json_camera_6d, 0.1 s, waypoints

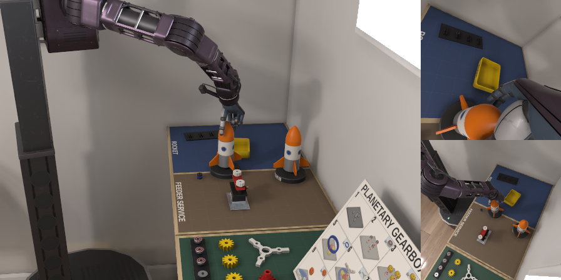R 53 -29 1717, -15 97 18, 43 -10 90, 61, tips 12 2 104, 20 76 105, 6 76 105, -8 33 55, -18 32 50. Base. Camera 873, 1 -90 -44
{"arm": {"position": [0.053, -0.029, 1.717], "rotation": [-0.889, -0.208, 0.409, 0.435, -0.100, 0.895], "gripper": 0.061, "thumb": [0.012, 0.002, 0.104], "index": [0.020, 0.076, 0.105], "middle": [0.006, 0.076, 0.105], "ring": [-0.008, 0.033, 0.055], "little": [-0.018, 0.032, 0.050]}, "base": [0.000, 0.000, 0.000]}

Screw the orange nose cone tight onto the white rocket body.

{"arm": {"position": [0.053, -0.028, 1.717], "rotation": [-1.000, -0.005, -0.016, -0.015, -0.151, 0.988], "gripper": 0.062, "thumb": [0.012, 0.002, 0.104], "index": [0.020, 0.077, 0.105], "middle": [0.006, 0.076, 0.105], "ring": [-0.008, 0.033, 0.055], "little": [-0.017, 0.032, 0.050]}, "base": [0.000, 0.000, 0.000]}
